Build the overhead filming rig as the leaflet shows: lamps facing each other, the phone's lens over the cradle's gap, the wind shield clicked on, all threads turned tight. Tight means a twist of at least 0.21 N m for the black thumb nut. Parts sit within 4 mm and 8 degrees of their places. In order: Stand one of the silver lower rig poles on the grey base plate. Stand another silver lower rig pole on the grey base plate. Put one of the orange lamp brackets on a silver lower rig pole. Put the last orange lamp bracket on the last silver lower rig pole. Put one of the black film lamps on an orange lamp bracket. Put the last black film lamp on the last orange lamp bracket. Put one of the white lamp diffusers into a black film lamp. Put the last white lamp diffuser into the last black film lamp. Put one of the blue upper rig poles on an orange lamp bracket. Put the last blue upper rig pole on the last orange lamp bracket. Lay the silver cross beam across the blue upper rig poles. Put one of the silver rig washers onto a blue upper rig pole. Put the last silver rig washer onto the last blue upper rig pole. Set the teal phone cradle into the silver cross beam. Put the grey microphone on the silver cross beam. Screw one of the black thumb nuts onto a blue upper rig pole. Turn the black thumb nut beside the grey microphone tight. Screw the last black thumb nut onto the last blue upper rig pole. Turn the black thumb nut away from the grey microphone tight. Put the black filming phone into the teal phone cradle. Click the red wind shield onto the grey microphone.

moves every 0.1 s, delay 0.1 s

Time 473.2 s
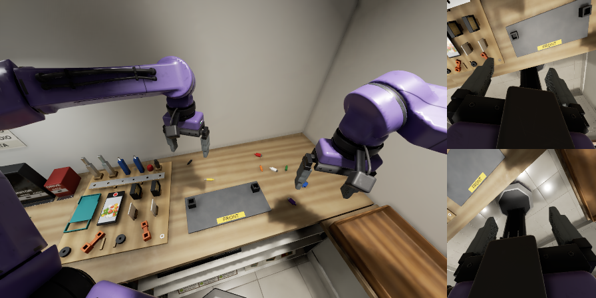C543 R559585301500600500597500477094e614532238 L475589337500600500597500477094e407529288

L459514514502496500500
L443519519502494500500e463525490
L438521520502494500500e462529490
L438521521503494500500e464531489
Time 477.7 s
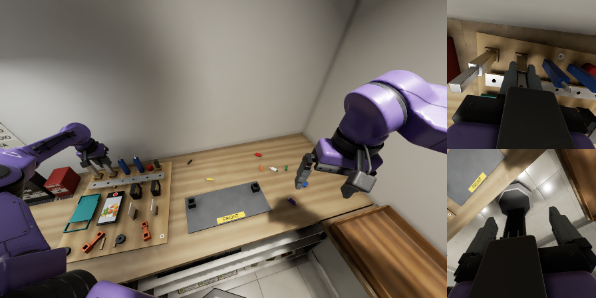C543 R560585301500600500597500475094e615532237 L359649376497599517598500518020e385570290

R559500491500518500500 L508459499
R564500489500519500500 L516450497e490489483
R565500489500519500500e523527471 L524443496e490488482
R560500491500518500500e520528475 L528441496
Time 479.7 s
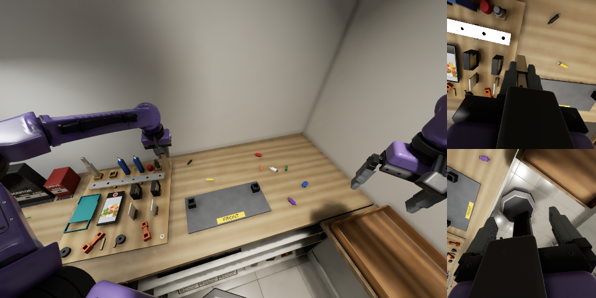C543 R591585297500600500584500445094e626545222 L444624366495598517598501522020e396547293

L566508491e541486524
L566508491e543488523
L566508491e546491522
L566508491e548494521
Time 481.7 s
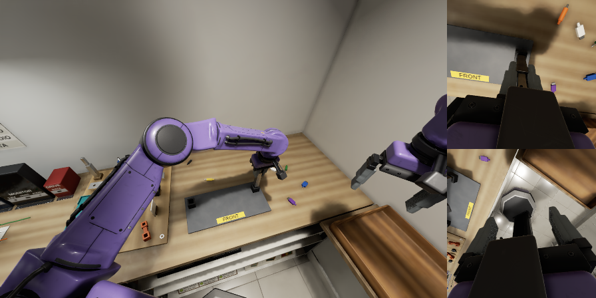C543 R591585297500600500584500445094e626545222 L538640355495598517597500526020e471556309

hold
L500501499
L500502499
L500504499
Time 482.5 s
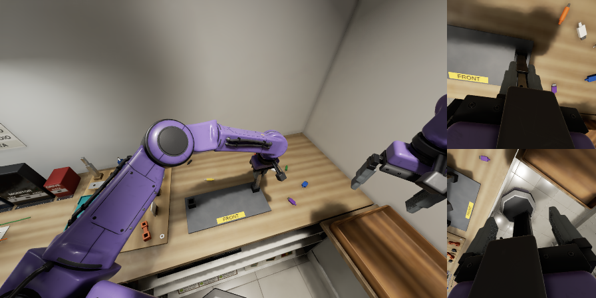C543 R591585297500600500583500445094e626545222 L538642355496598517597500526020e471557309

L500505499
hold
hold
hold
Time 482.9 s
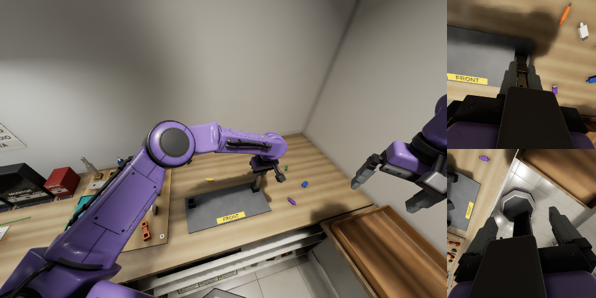C543 R591585297500600500584500445094e626545222 L538644355495598517597500526020e472558309

hold
hold
hold
L499499498
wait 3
L500503499
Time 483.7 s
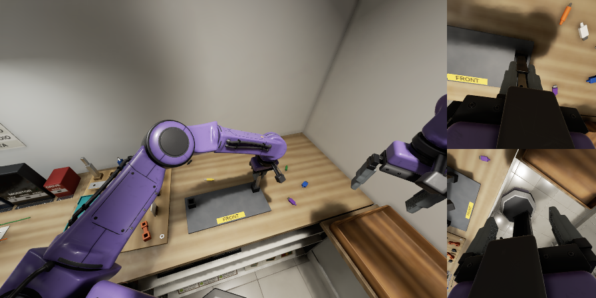C543 R591585297500600500584500445094e626545222 L538644355496598517597500526020e471557309

L500507499
L500511499
L500511499
L500510498
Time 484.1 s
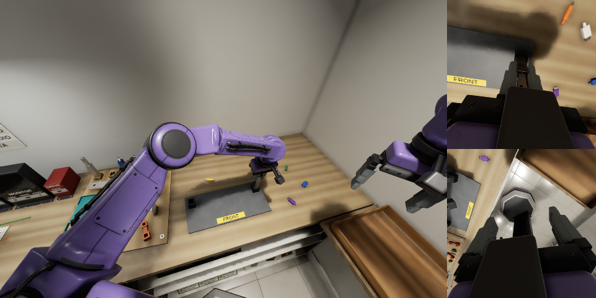C543 R591585297500600500584500445094e626545222 L538647355495598517597500526020e472559309

L500507498
L500504498
hold
hold
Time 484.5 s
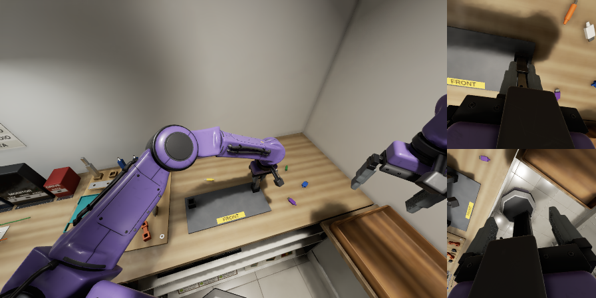C543 R591585297500600500584500445094e626545222 L538649355495598518597500526020e473560309

L500501499499500500514
hold
hold
L499500500
L499488500e495495501
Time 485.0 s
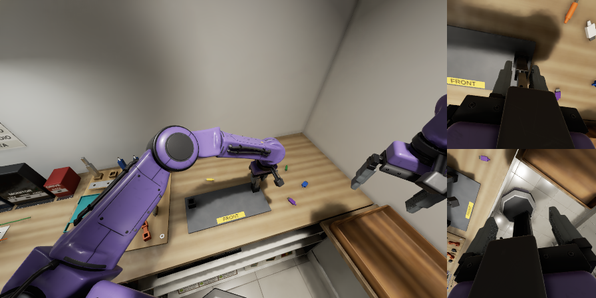C543 R591585297500600500584500445094e626545222 L538650355495598517597500526034e473561310

L499466500e492483499
L498446500e488473497
L496437500
L484446500
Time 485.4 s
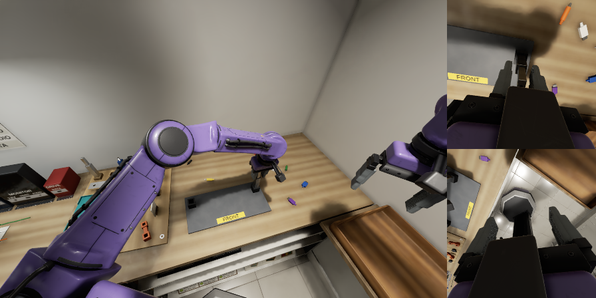C543 R591585297500600500584500445094e626545222 L538638355496598517597500526034e469553309

L464466503501500500500
L446485505e451474503
L435496507501500501500e444480503
L432500507501501501510e443484501
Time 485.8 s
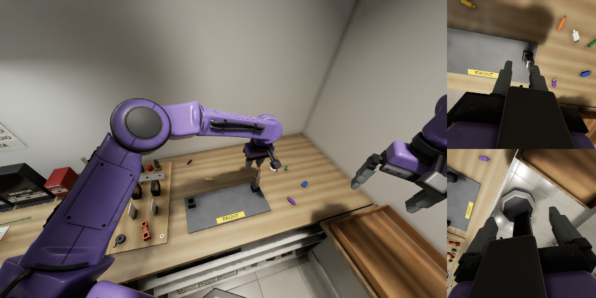C543 R591585297500600500584500445094e626545222 L525626356496598519597499526034e454543309

L432501506501501501500e444487498
L433501505501501501500e445490495
L433501505501500501500e445493493
L433501506501500501500e446496490
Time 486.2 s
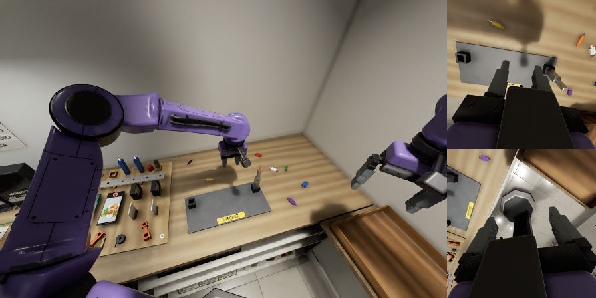C543 R591585297500600500583500445094e626545222 L502626358496598520597499524044e435539308

L433501506501500501500e447499488
L432502506501501501500e447503485
L432502506501501501500e448506483
L433501506501501501500e449509480
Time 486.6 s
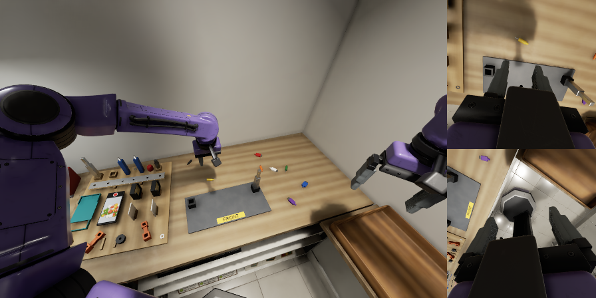C543 R591585297500600500584500445094e626545222 L479626361496597522597499524044e416540303

L433501505501501501500e451511478
L433501505502500502500e452515476
L433502506
R500500500 L433502506501500501500
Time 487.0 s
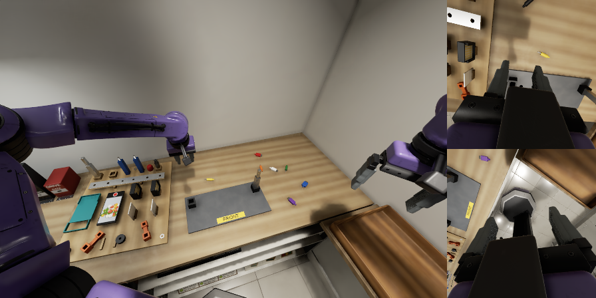C543 R591585297500600500584500445094e626545222 L455626363495597524597499523044e399544294

L432502506501501501500e458524472
L432501506501501501500e460529471
L433502506502501501500
L433502506
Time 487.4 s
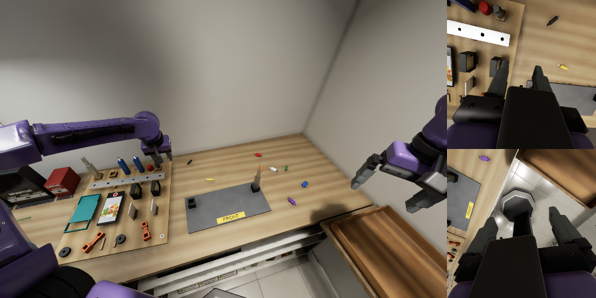C543 R591585297500600500584500445094e626545222 L432626365495596526598499522044e384554284

L433502506
L433502506501500502500e478538476
L433502506501501502500e481543477
L433502506502501502500e485543480
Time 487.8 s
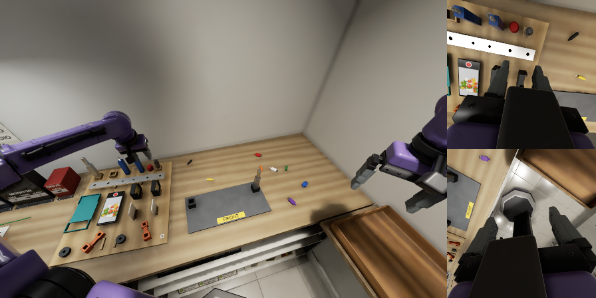C543 R591585297500600500584500445094e626545222 L409627367495596528598499521044e376567275

L432502505
L431501505502500501500
L432501506
L432501506502500501500
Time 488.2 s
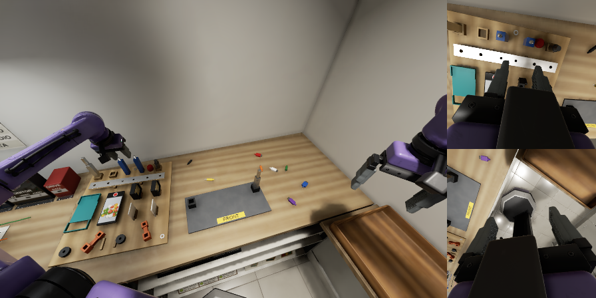C543 R591585297500600500584500445094e627545222 L386627369495595530598499520044e373578270

L432501506
L432501506501501502500
L432501506501501502500
L435502505
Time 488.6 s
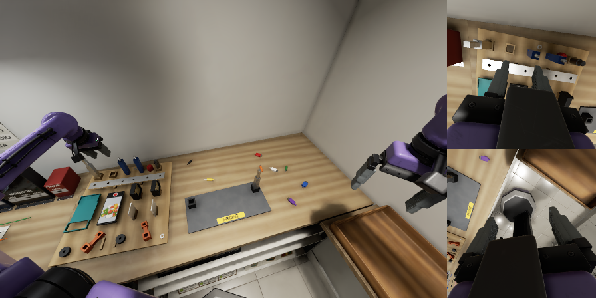C543 R591585297500600500584500445094e626545222 L363627372495595532598499519044e374575271

L439504505502500501500
L451504504
L470502503
hold
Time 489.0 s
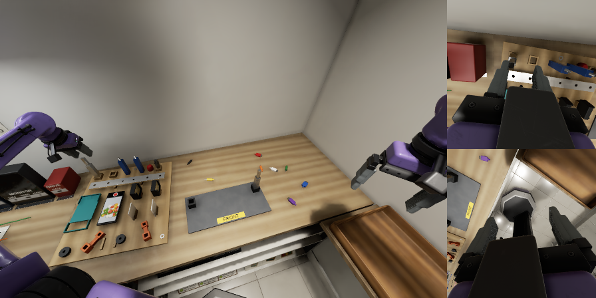C543 R591585297500600500584500445094e626545222 L343628373495594533598499518044e377569278

L497500501501500501500
hold
hold
hold
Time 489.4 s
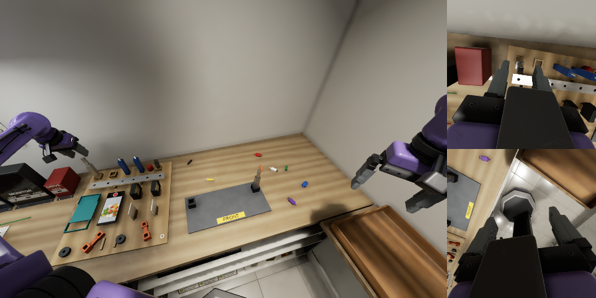C543 R591585297500600500584500445094e626545222 L342628374494594534598499518044e377569278

L500514500
L500528500
L500538500
L499539501
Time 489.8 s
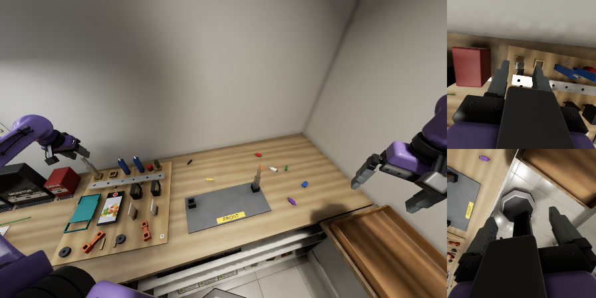C543 R591585297500600500584500445094e626545222 L342634374494594534598500518044e377570279

L499539500
L499536500
L500525500
hold
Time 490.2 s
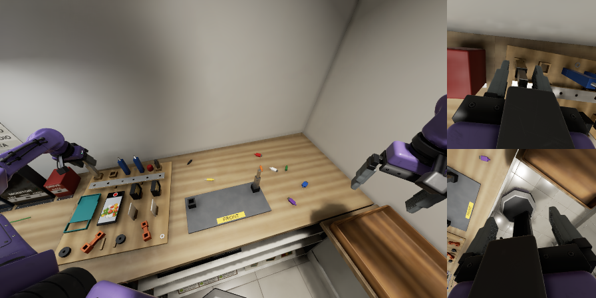C543 R591585297500600500584500445094e626545222 L342648374494594534598500518044e379572283

hold
hold
L501499499500500500460
L500500499500500500460
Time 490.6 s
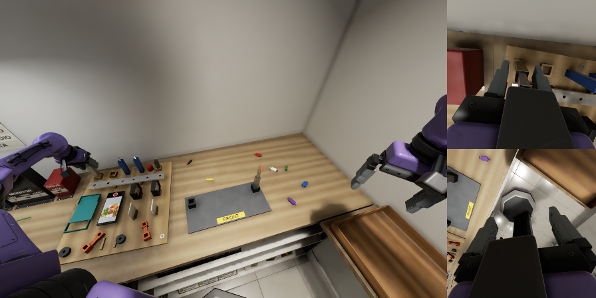C543 R591585297500600500584500445094e626545222 L341649374494594534598500518043e379572283

L500500500500500500471
L500500500
hold
hold
L501487500
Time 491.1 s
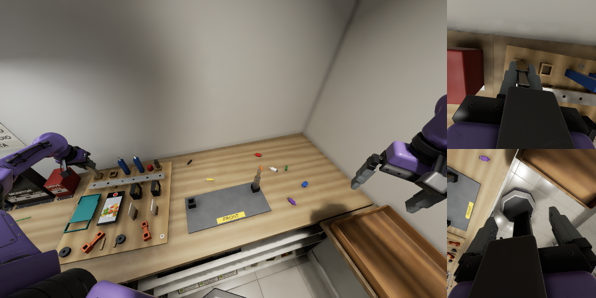C543 R591585297500600500584500445094e626545222 L342649374494594534598500518020e379572283

L504476498
L517470494
L533472488500499500500
L550477485e481541458
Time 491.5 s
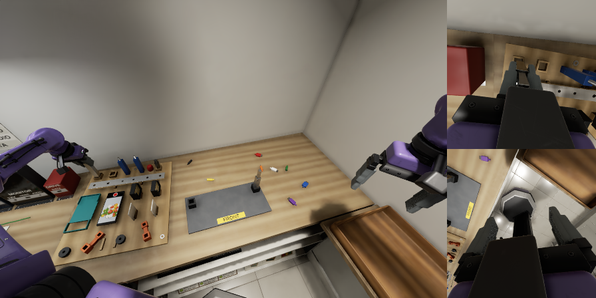C543 R591585297500600500583500445094e627545222 L346642371494594533598500519020e375573275

L560480485
L562482484501499500500
L562482483
L562483481500498500500
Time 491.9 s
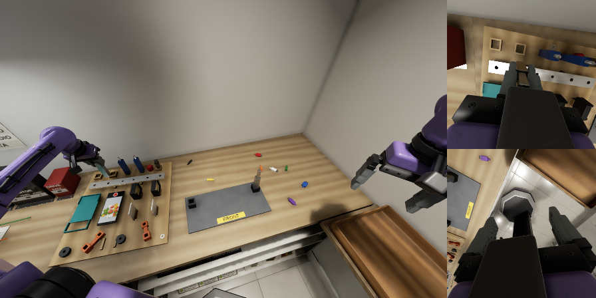C543 R591585297500600500583500445094e627545222 L367636366493594533598500519020e372589263

L562484480
L562485480
L563486480500499500500
L564490480e500499501
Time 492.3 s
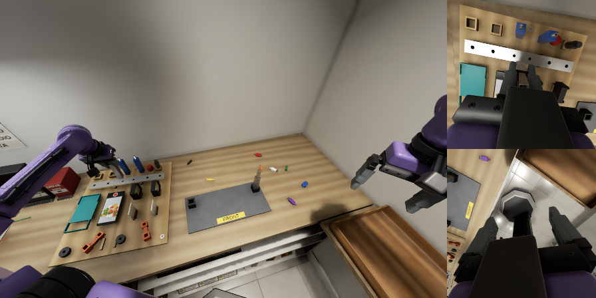C543 R591585297500600500583500445094e627545222 L389631359492594533598500521020e372591261

L564493480500499500500
L564496480500499499500
L564498480500499499500
L565499479
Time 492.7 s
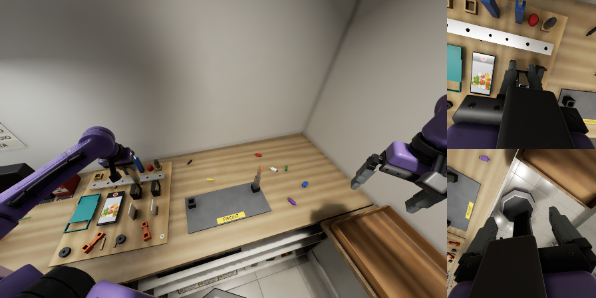C543 R591585297500600500584500445094e626545222 L411629353492594533597500523020e372588263

L565500479500499500500
L565502479
L564505480500499500500
L564509480
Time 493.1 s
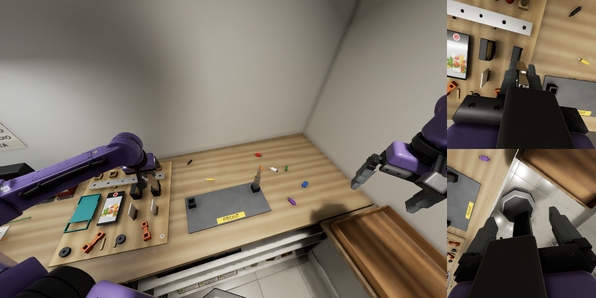C543 R591585297500600500583500445094e627545222 L433630346491594534597501524020e374574273

L563512480500499499500
L563514479
L561515480500499499500
L553516482e545471541
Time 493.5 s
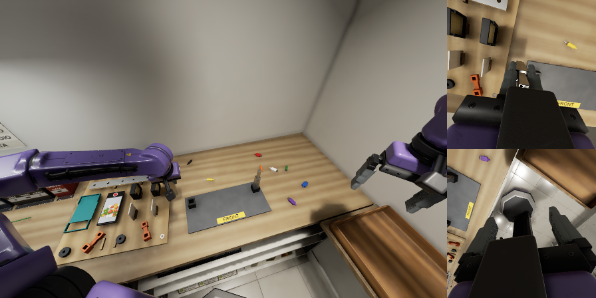C543 R591585297500600500583500445094e626545222 L454635339491594534597500526020e387556289

L542516486
L525511491499500499500
L512505495
hold
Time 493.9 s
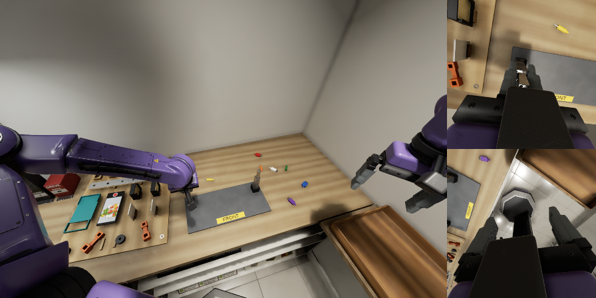C543 R591585297500600500584500445094e626545222 L465640336491594533597500526020e397552297

hold
hold
hold
hold
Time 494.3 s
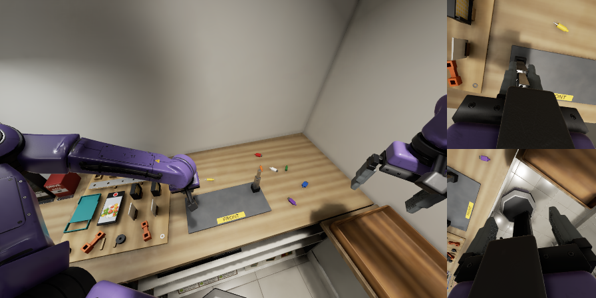C543 R591585297500600500584500445094e626545222 L465640336491594533597500526020e397552297

L500499500
L500499500
hold
hold
hold
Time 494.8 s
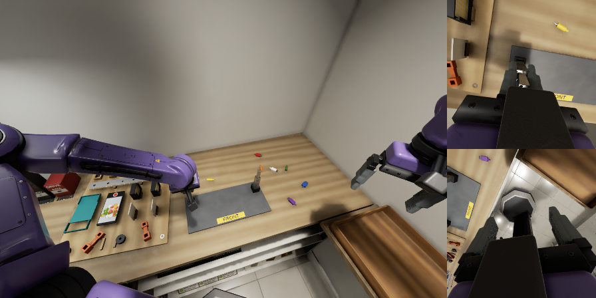C543 R591585297500600500583500445094e626545222 L466640336491594533597500526020e397552298

L501501500
L500503500
L500504500
L500504500
L500503500
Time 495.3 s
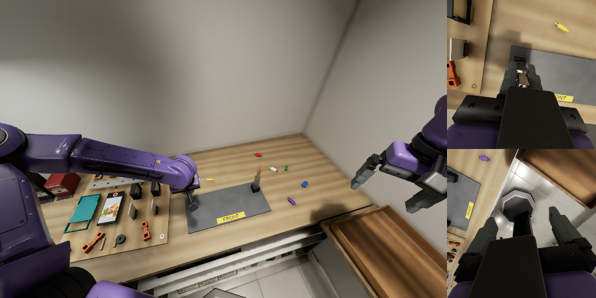C543 R591585297500600500584500445094e626545222 L466641336491594533597500526020e398552298

L500504500
L500504499
L500506499
hold
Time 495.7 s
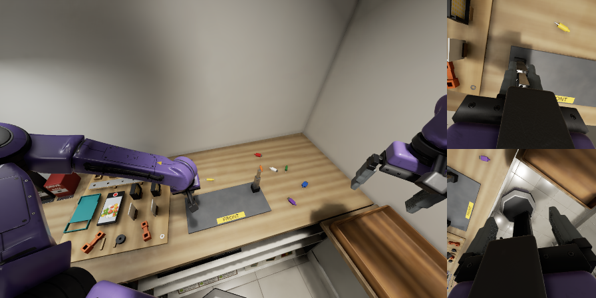C543 R591585297500600500584500445094e626545222 L466643336491594533597500526020e399553299

hold
hold
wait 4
L500498498
hold
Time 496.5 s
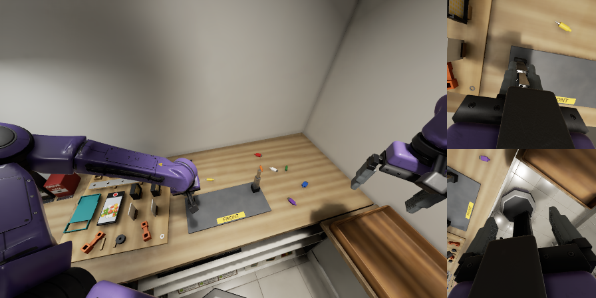C543 R591585297500600500584500445094e626545222 L465644336491594533597500526020e399553299

hold
hold
L501503499
L501508499
L500512499
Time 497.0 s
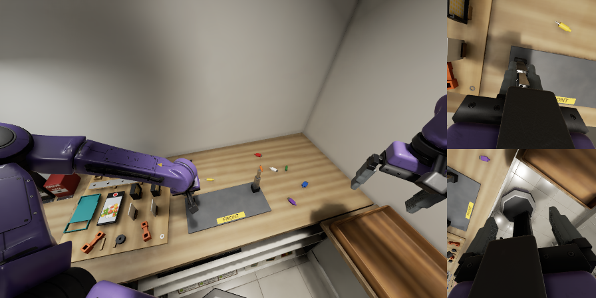C543 R591585297500600500584500445094e626545222 L466645336491594533597500526020e399553300

L500512498
L500510499
L500507499
L500504499
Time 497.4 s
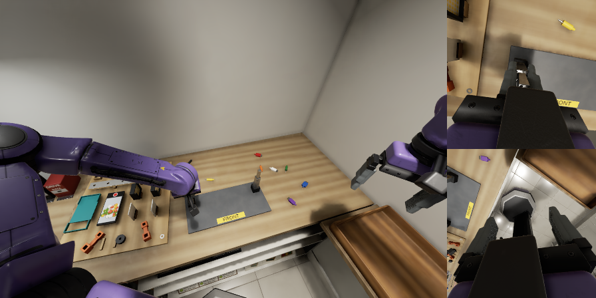C543 R591585297500600500584500445094e626545222 L466649336491594533597500526020e400554301

Le499504500
hold
hold
hold
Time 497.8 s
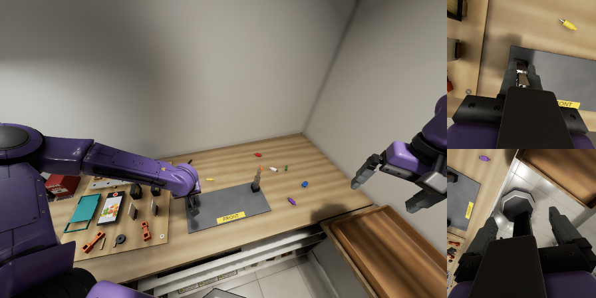C543 R591585297500600500584500445094e626545222 L465649336491594533597500526020e400555301

L500501499500500500515
hold
L500501499
hold
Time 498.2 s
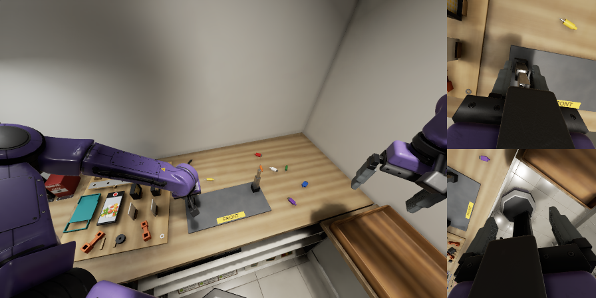C543 R591585297500600500584500445094e626545222 L465649336491594533597500526035e400555301

L500496500
L500477500
L500455500e487485483
L497440500
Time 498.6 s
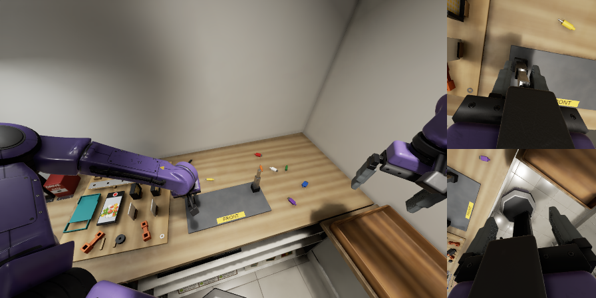C543 R591585297500600500584500445094e626545222 L465643336491594533597500526035e398552299

L491440498499502500500
L473459496497505500500
L454483494495509499500e449537455
L441505491494511499500e442567446
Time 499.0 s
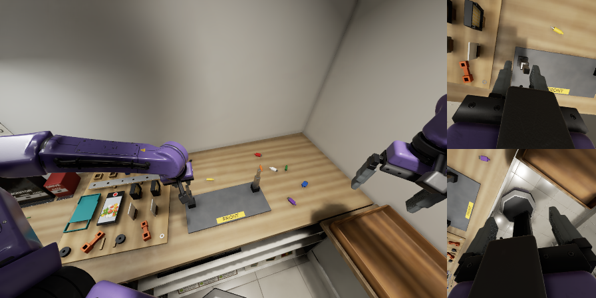C543 R591585297500600500584500445094e626545222 L457627335493595532598500521035e385554287

L437517488493513499507
L438522485493513500500
L441524482493513501500
L443525479494513501500
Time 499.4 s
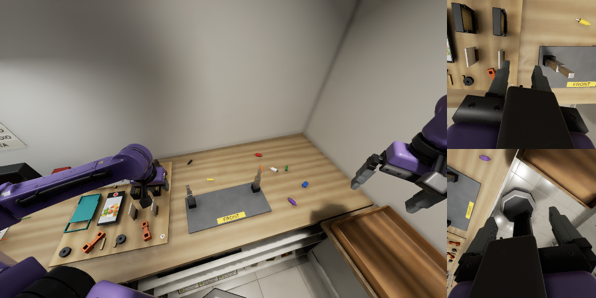C543 R591585297500600500583500445094e627545222 L437633330500597525600499505042e372587264

L442525477493513502500
L441526474493512502500
L440526471493512502500
L442525468493512502500e521531445
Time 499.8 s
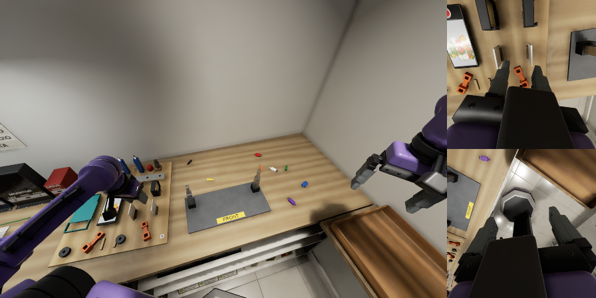C543 R591585297500600500584500445094e626545222 L417642322503598517599499489042e376609241

L443525466493513503500e519519451
L446524463493513503500e513501453
L447524461493513503500e506485454
L448524459493512503500e504476456
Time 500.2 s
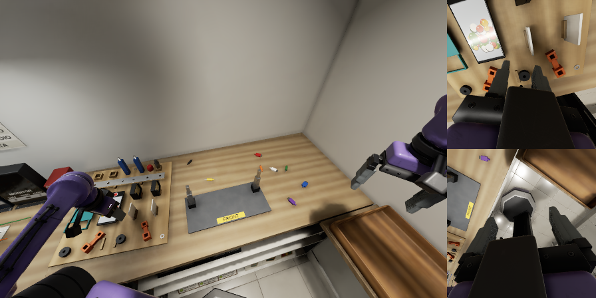C543 R591585297500600500584500445094e626545222 L398650310503600509596499474042e382612224

L449524457493512503500e503471461
L452523457494512503500e504468463
L457521459495511503500e504468469
L471514471497507502500e503476480
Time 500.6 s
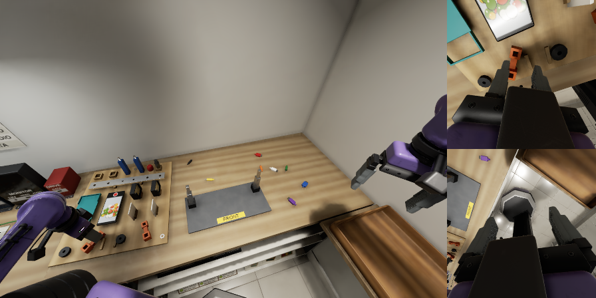C543 R591585297500600500583500445094e627545222 L381658295501600502592500460042e383602210

L485507485498504501500
L496502496
hold
hold
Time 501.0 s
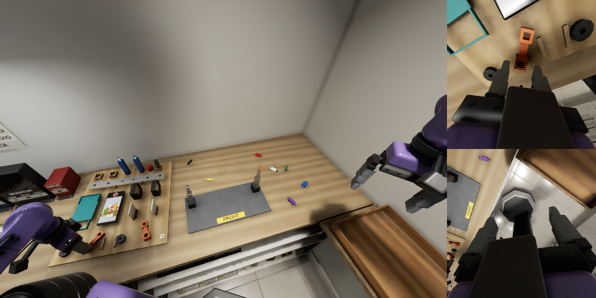C543 R591585297500600500584500445094e626545222 L377660292501600500590500457042e383598208

hold
hold
L500507501e497496503
L500515501e495492503
L500520501e493488505
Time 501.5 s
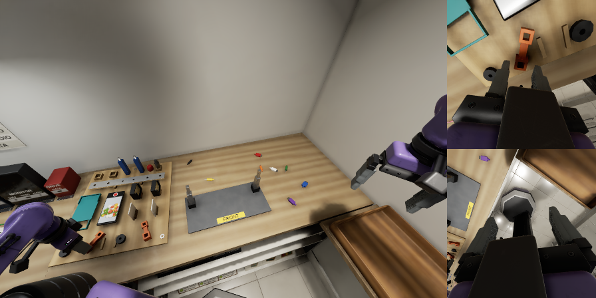C543 R591585297500600500584500445094e626545222 L377661292500600500590500457042e382597209

L499520501e493487505
L499513500e495490504
L500506500
hold
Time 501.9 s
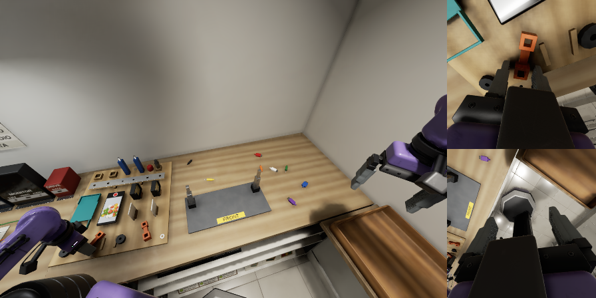C543 R591585297500600500584500445094e627545222 L377668292500600500590500457042e381594210

hold
L500500500
L500500500500500500460
L500500500500500500460
